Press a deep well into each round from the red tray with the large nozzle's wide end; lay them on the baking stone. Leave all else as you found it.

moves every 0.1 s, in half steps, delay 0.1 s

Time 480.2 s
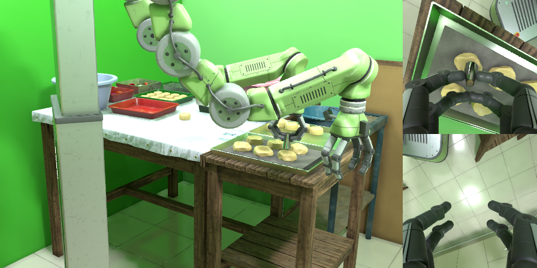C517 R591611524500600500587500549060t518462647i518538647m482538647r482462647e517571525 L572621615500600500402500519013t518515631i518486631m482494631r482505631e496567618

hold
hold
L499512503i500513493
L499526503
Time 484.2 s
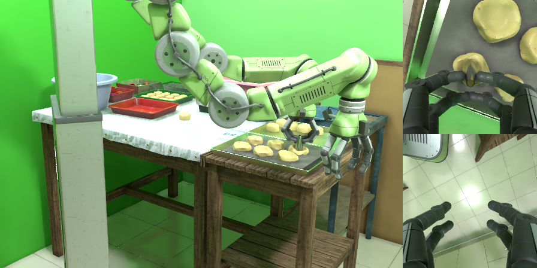C517 R591611524500600500587500549060t518462647i518538647m482538647r482462647e517571525 L585628633501600499402501519013t518515630i518486631m482494631r482505631e508557626

hold
L494506501
L494494501
L492480502
L491466505
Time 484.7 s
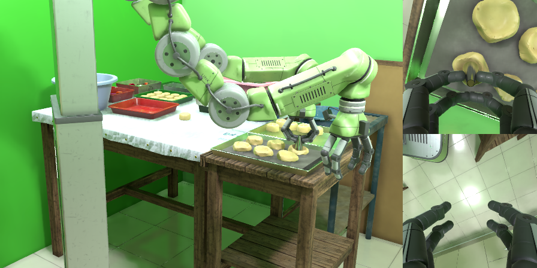C517 R591611524500600500587500549060t518462647i518538647m482538647r482462647e517571525 L585626634500600500402500519013t518515631i518486631m482494631r482505631e508558626

L484458509
L464466522
L445482537
L437496544
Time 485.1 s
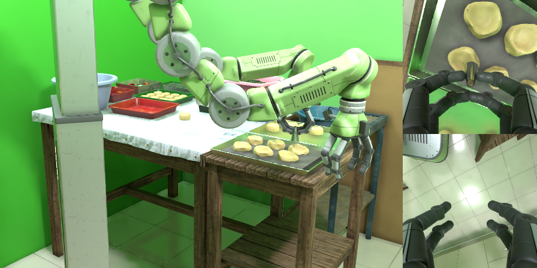C517 R591611523500600500587500549060t518462647i518538647m482538647r482462647e517571525 L577620639501600500402501519013t518515631i518486631m482494631r482505631e501563627

L439502543
L452502533
L467502523
L483500511
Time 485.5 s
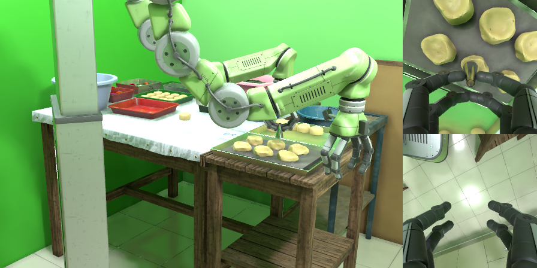C517 R591611524500600500587500549060t518462647i518538647m482538647r482462647e517571525 L568621645501600500402501519013t518515631i518486631m482494631r482505631e493568629

hold
hold
L497500499
hold
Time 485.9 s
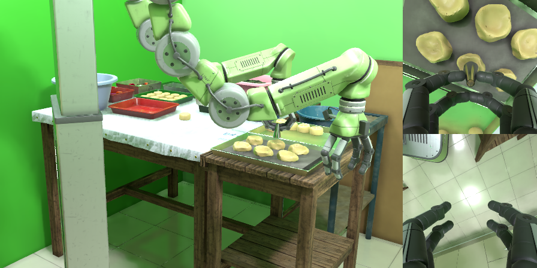C517 R591611524500600500587500549060t518462647i518538647m482538647r482462647e517571525 L568621645500600500402500519013t518515631i518486631m482494631r482505631e493568629

hold
L496512502
L497526504
L497530504
L498526501
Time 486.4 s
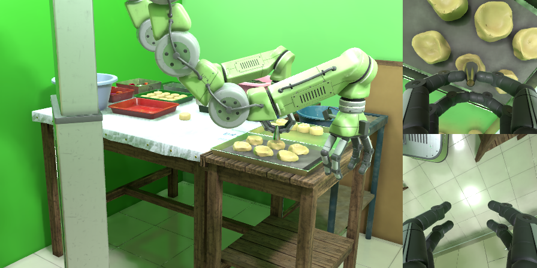C517 R591611524500600500587500549060t518462647i518538647m482538647r482462647e517571525 L568625646500600500402500519013t518515631i518486631m482494631r482505631e492569629

L497524499
L497522499
L496518500
hold
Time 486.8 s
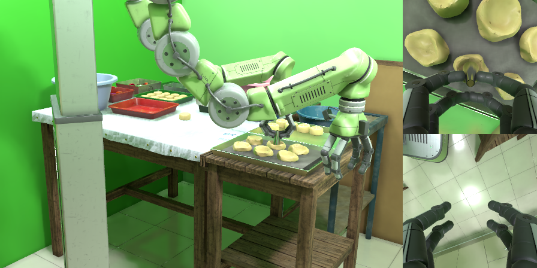C517 R591611523500600500587500549060t518462647i518538647m482538647r482462647e517571525 L568628646501600499402501519013t518515630i518486631m482494631r482505631e493569629

hold
hold
hold
L493506499
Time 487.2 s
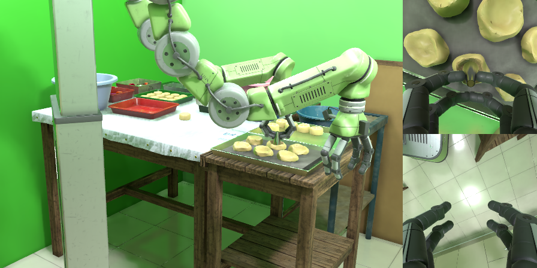C517 R591611524500600500587500549060t518462647i518538647m482538647r482462647e517571525 L568629646501600499402501519013t518515630i518486631m482494631r482505631e493569629

L494494501
L494480501
L493464504
L486456508
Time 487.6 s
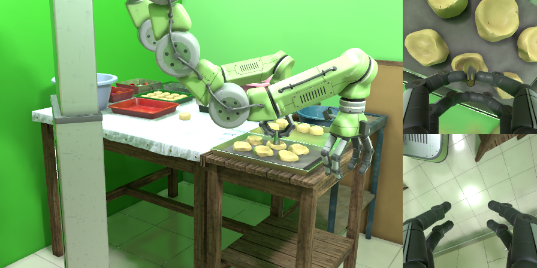C517 R591611524500600500587500549060t518462647i518538647m482538647r482462647e517571525 L568625646500600500402500519013t518515631i518486631m482494631r482505631e492569629

L462468523
L443484538
L436496545
L437502544
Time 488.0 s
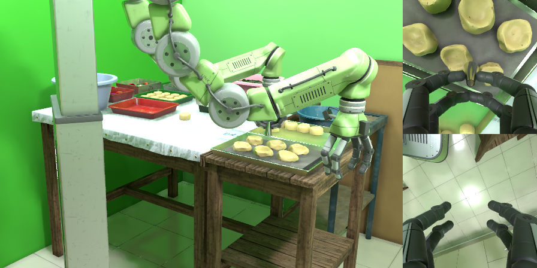C517 R591611524500600500587500549060t518462647i518538647m482538647r482462647e517571525 L558620653501600500402501519013t518515631i518486631m482494631r482505631e484572631

L451504536
L467502523
L483500511
hold
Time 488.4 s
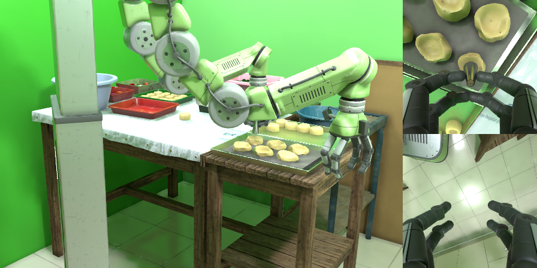C517 R591611524500600500587500549060t518462647i518538647m482538647r482462647e517571525 L550621658501600500402501519013t518515631i518486631m482494631r482505631e479574631

hold
hold
hold
L497512499
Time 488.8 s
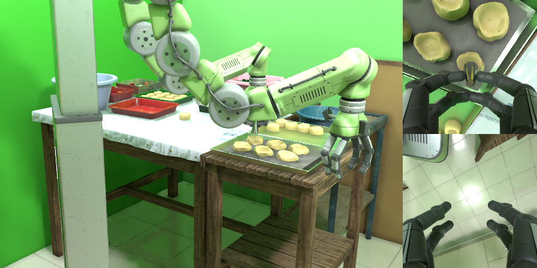C517 R591611524500600500587500549060t518462647i518538647m482538647r482462647e517571525 L550621658500600500402500519013t518515631i518486631m482494631r482505631e479574631

L496526497
L498530496
L499526498
L498522501
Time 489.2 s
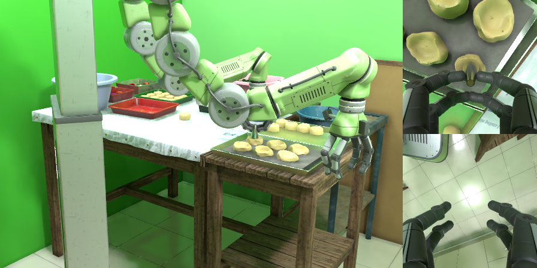C517 R591611524500600500587500549060t518462647i518538647m482538647r482462647e517571525 L551626658500600500402500519013t518515631i518486631m482494631r482505631e479575631

L496522500
L496520500
hold
hold
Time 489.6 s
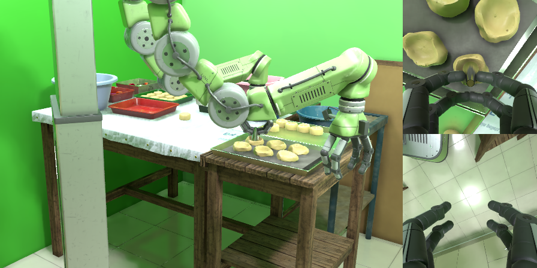C517 R591611523500600500587500549060t518462647i518538647m482538647r482462647e517571525 L551629658500600499402501519013t518515630i518486631m482494631r482505631e479575631

hold
hold
L494506501
L494494501
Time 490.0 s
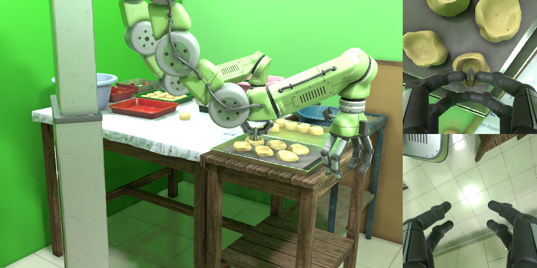C517 R591611524500600500587500549060t518462647i518538647m482538647r482462647e517571525 L551629658500600499402500519013t518515630i518486631m482494631r482505631e479575631

L496478500
L497456499
L497440499
L497448499
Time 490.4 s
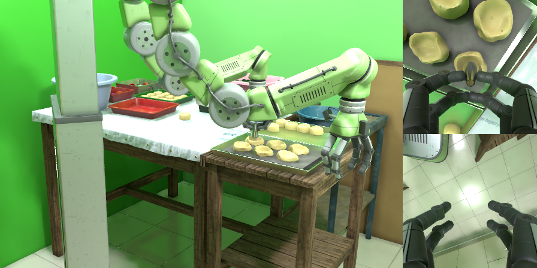C517 R591611524500600500587500549060t518462647i518538647m482538647r482462647e517571525 L550619658501600500402501519013t518515631i518486631m482494631r482505631e479574631

L498464501
L498482501
hold
hold
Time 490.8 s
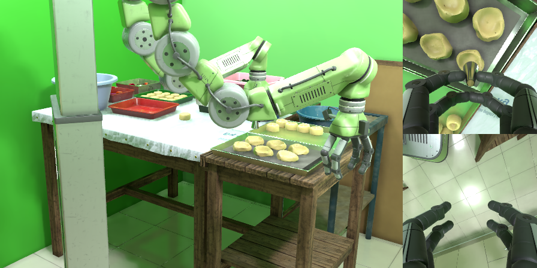C517 R591611524500600500587500549060t518462647i518538647m482538647r482462647e517571525 L550616658500600500402500519013t518515631i518486631m482494631r482505631e480573632

hold
L486498512
L474498528
L459498550
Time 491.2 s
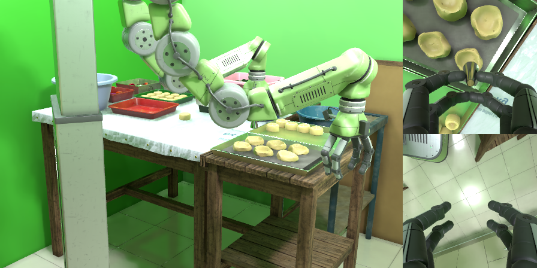C517 R591611524500600500587500549060t518462647i518538647m482538647r482462647e517571525 L548616661500600500402500519013t518515631i518486631m482494631r482505631e479573632

L446500568
L436500579
L434500582
L433500585
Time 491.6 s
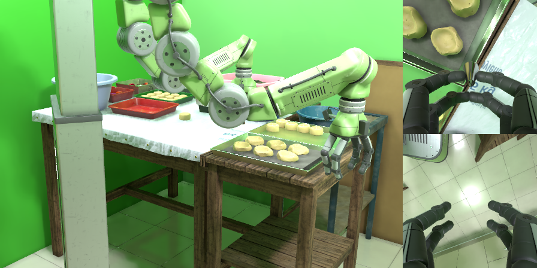C517 R591611524500600500587500549060t518462647i518538647m482538647r482462647e517571525 L536616677501600499402501519013t518515631i518486631m482494631r482505631e473574636

L433500585
L432502583
L432500583
L433500585
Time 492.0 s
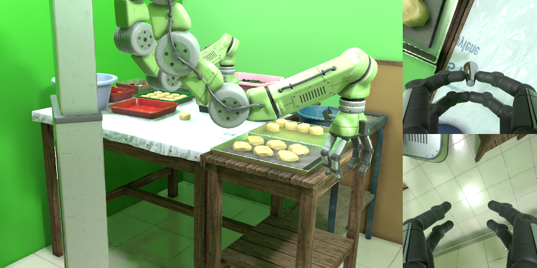C517 R591611524500600500587500549060t518462647i518538647m482538647r482462647e517571525 L521617695501600499402501519013t518515631i518486631m482494631r482505631e469573642

L433500585
L433500585
L432500583
L434502582
